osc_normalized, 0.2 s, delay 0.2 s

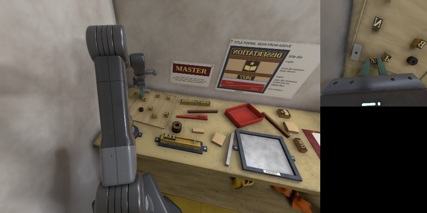R 605 -274 33, 0 0 -100, -95 31 0, 21. Camera -94 -40 605, 65 -34 -68, -46 -89 0

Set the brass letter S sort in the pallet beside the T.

[0.000, -0.002, 0.037, 0.000, 0.000, 0.000, 1.00]
